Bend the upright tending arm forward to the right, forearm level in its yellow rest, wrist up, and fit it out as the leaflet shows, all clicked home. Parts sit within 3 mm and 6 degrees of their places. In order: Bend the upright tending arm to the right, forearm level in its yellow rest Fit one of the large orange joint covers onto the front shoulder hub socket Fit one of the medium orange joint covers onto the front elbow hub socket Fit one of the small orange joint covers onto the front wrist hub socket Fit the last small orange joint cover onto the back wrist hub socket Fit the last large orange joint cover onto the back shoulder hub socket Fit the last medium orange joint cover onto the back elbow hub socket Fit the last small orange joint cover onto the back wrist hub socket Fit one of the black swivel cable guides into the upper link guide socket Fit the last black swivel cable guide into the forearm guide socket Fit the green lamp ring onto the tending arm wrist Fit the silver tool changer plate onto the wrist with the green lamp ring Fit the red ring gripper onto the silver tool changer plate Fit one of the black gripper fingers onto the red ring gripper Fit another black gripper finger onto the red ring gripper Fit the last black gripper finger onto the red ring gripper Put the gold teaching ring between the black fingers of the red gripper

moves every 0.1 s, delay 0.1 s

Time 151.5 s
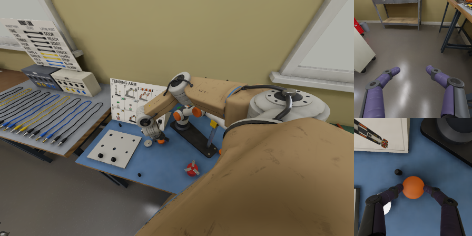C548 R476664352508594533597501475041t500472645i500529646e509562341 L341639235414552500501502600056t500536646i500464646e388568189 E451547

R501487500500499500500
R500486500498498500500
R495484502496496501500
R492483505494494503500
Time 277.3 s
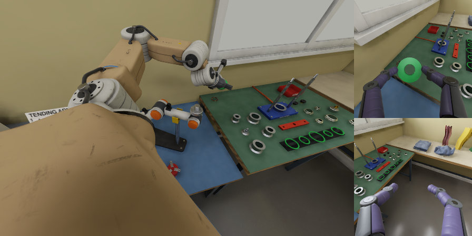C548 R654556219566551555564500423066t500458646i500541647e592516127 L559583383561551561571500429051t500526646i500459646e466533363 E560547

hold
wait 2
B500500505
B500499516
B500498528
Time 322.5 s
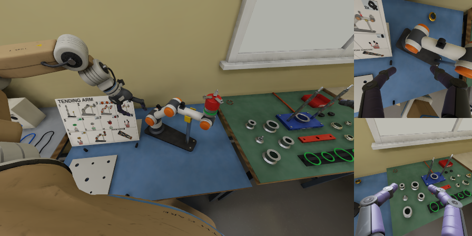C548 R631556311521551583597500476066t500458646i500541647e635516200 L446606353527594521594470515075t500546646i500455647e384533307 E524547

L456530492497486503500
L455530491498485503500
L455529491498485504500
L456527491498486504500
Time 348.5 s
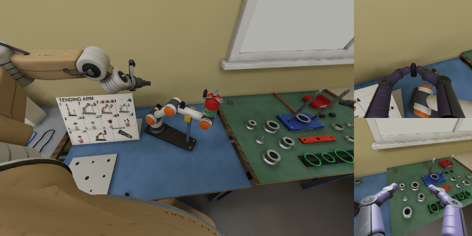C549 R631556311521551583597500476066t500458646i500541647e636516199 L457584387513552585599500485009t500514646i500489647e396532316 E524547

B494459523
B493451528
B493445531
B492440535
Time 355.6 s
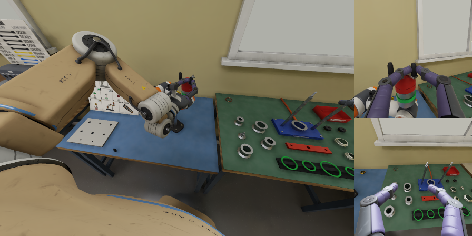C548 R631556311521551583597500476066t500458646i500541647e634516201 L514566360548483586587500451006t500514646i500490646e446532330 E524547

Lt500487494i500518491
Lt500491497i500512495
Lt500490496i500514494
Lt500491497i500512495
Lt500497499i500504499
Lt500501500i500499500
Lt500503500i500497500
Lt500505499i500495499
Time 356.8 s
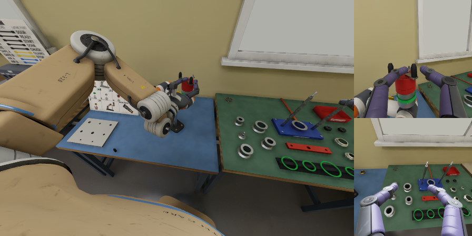C548 R631556311521551583597500476066t500458646i500541647e634516200 L514566360548483586587500451033t500527646i500477646e446532330 E524547

Li500499500
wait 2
L498498498
L497495496
L496492494
L495490494
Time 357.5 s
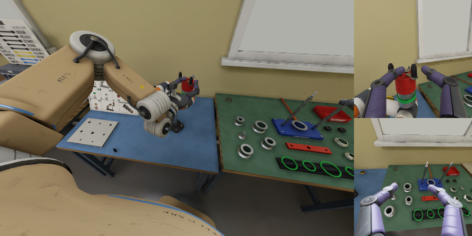C548 R631556311521551583597500476066t500458646i500541647e634516200 L513565359548483586587500451035t500526646i500475647e444532330 E524547

L494490494
L494490492
L492491492498500500500
L488499496494499500500
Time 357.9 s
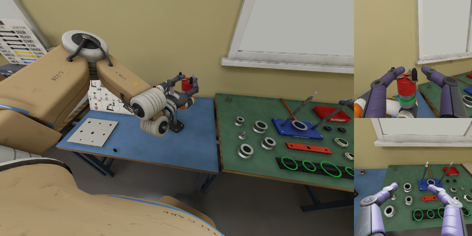C548 R631556311521551583597500476066t500458646i500541647e634516200 L511561356548484586587499451035t500526646i500475647e439532331 E524547

L485510499490499499500e483500500
L483521502487498499500e483504500
L481528504486496500500e482511500
L478535504485494500500e481517500
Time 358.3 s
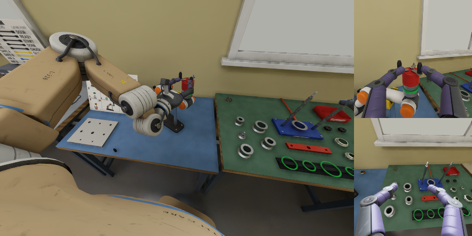C548 R631556311521551583597500476066t500458646i500541647e634516200 L505567357545497589589491455035t500526646i500475647e431535331 E524547

L475540504484492499500
L473543503484491499500
L472543501485491500500
L470543499485490500500
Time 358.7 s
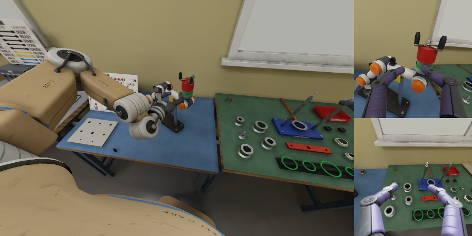C548 R631556311521551583597500476066t500458646i500541647e634516200 L495586358535518592593482469035t500526646i500475647e422545330 E524547

L469542498486490500500
L468542496487490500500e482520493
L468540494488489500500e484518492
L467539493489488501500e484518491
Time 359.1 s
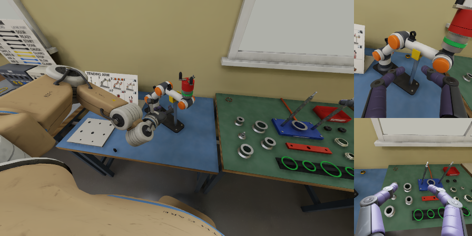C548 R631556311521551583597500476066t500458646i500541647e634516200 L481605357521537591596477488035t500526646i500475647e415554327 E524547

L465538491490488501500
L464536490490488501500
L463536489491488501500
L462534487491488501500
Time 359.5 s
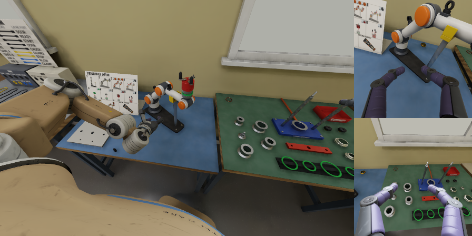C548 R631556311521551583597500476066t500458646i500541647e634516200 L466622354504550586597478509035t500526646i500475647e408561322 E524547

L460533486491488501500
L460531485492488501500
L460529483492488501500
L458528482492488502500
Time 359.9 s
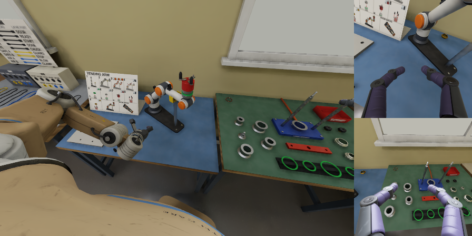C548 R631556311521551583597500476066t500458646i500541647e634516200 L449637348488561579594482529035t500526646i500475647e400566316 E524547

L457526482493488502500
L455523481494489503500
L455520480494489503500
L454518481493490503500
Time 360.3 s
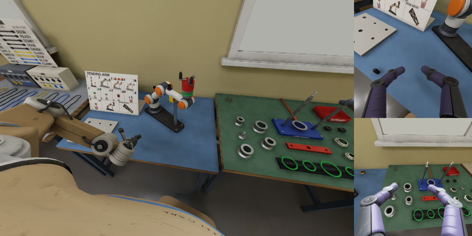C548 R631556311521551583597500476066t500458646i500541647e634516201 L430648340473567569588489546035t500526646i500475647e392568309 E524547

L454515481494491504500
L458511483495493505500
L466507486496494504500
L481503492498497502500
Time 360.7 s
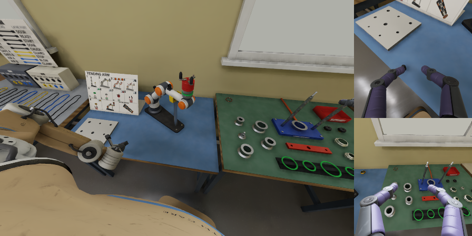C548 R631556311521551583597500476066t500458646i500541647e635516201 L412654333461571559582498557035t500526646i500475647e384567301 E524547

L494500497500499501500
hold
L500499498
hold
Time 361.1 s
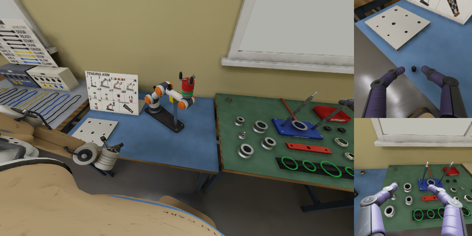C548 R631556311521551583597500476066t500458646i500541647e634516201 L409655331458571557581500559035t500526646i500475647e384567301 E524547

hold
hold
hold
L501499499
hold
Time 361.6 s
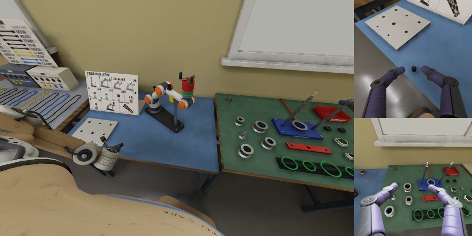C548 R631556311521551583597500476066t500458646i500541647e634516201 L409655331459571557581500559035t500526646i500475647e384567301 E524547

hold
hold
L498507502t500498500i500503500
L497516505t500493498i500510497
L497519505t500498499i500503499
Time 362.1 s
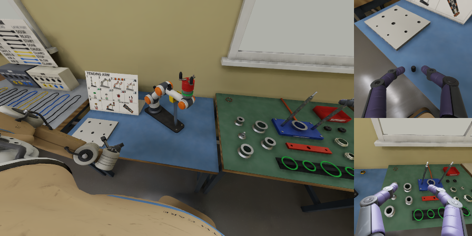C548 R631556311521551583597500476066t500458646i500541647e634516201 L409657332458571557581500559033t500525646i500476646e385569301 E524547

L496518504t500493498i500511497
L496513502t500499500i500501500
L498508501t500494499i500508498
L499503500t500503502i500494502
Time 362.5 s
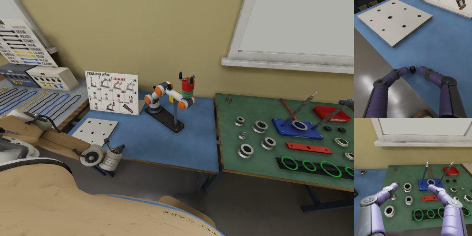C548 R631556311521551583597500476066t500458646i500541647e634516201 L407665334458571557581500559019t500520644i500484644e387572302 E524547

hold
hold
hold
Lt500495500i500504501
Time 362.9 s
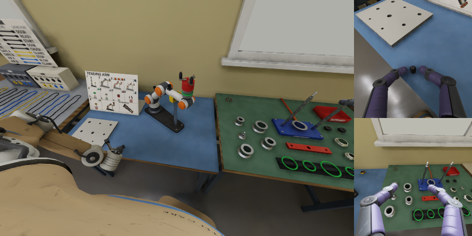C548 R631556311521551583597500476066t500458646i500541647e634516201 L407665335459571557581500559027t500522646i500478646e388572302 E524547

hold
Lt500495500
Lt500495500i500506500
Lt500495500i500506500
Lt500495500i500506500
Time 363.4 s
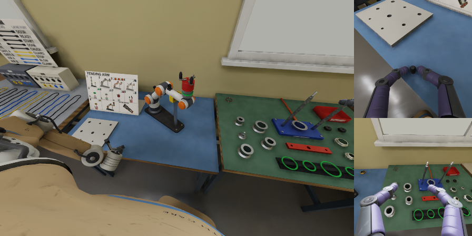C548 R631556311521551583597500476066t500458646i500541647e634516201 L407665335459571557581500559015t500516646i500484647e388572302 E524547

Lt500495500i500506500
Lt500497499i500505498
Lt500494497i500510495
Lt500491496i500514493
